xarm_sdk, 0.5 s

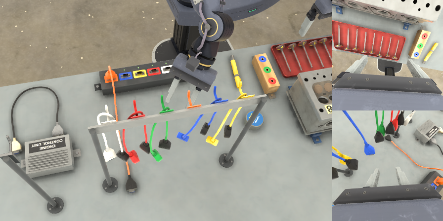R 557 -418 153, 34 -50 -80, -72 -69 12, 45. L 459 86 173, 0 0 -100, 0 -100 0, 110. Camera 951 -646 953, -42 21 -88, 35 94 5
right.set_servo_cartesian([557.3, -417.5, 152.8, 171.5, -36.0, -41.3])
right.set_gripper_position(348)
left.set_servo_cartesian([458.8, 85.8, 172.7, -179.9, 0.1, 0.0])
left.set_gripper_position(850)

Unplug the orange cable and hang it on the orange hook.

right.set_servo_cartesian([478.1, -455.4, 130.7, 176.1, -33.5, -65.2])
left.set_servo_cartesian([459.3, 85.6, 172.5, -179.9, 0.1, 0.0])
